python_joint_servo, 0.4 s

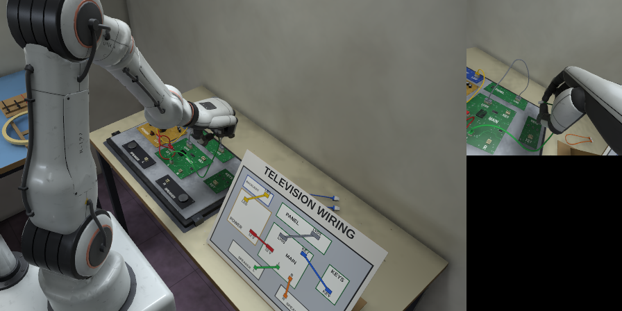R joints -33 14 133 64 -26 -23, 561 263 183, 20 11 -97, 98 2 20, 0, tips 24 53 154, 27 79 157, 9 64 89, -15 61 79, -31 59 72. Torso joints 585. Base. Camera 9 -507 967, 47 58 -67, 78 -63 0
arm.servo_j([-0.581, 0.243, 2.316, 1.119, -0.461, -0.401])
arm.gripper.move(0.000)
arm.move_thumb(0.024, 0.053, 0.154)
arm.move_index(0.027, 0.079, 0.157)
arm.move_middle(0.009, 0.064, 0.089)
arm.move_ring(-0.015, 0.061, 0.079)
arm.move_little(-0.031, 0.059, 0.072)
torso.move(0.585)
base.move(0.000, 0.000, 0.000)

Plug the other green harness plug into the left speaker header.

arm.servo_j([-0.731, 0.174, 2.316, 1.200, -0.340, -0.765])
arm.move_thumb(0.026, 0.060, 0.151)
arm.move_index(0.028, 0.071, 0.153)
arm.move_middle(0.009, 0.063, 0.089)
